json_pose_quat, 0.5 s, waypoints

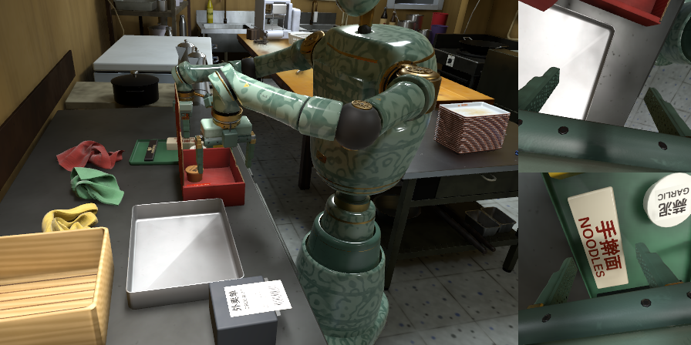R 487 -388 73, 0 0 -100, 26 97 0, 77. L 515 159 193, -1 -14 -99, -100 6 0, 110. Base. Camera 788 1012 637, -35 -82 -46, -93 37 4
{"right": {"position": [0.487, -0.388, 0.073], "rotation": [0.002, -0.130, -0.992, -0.002], "gripper": 0.077}, "left": {"position": [0.515, 0.159, 0.193], "rotation": [0.053, 0.683, -0.727, 0.047], "gripper": 0.110}, "base": [0.000, 0.000, 0.000]}

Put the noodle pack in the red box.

{"right": {"position": [0.485, -0.387, 0.029], "rotation": [0.001, -0.130, -0.992, -0.003], "gripper": 0.053}, "left": {"position": [0.515, 0.160, 0.194]}}
